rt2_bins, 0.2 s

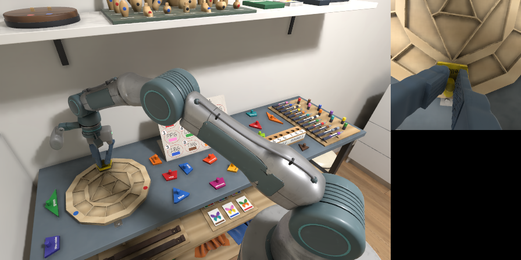R 734 152 865, -7 8 -99, 52 85 3, 11. Base. Camera 68 364 1467, 53 -61 -59, -75 -66 1

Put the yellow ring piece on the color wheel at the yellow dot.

0 131 128 125 129 128 131 230 128 128 128
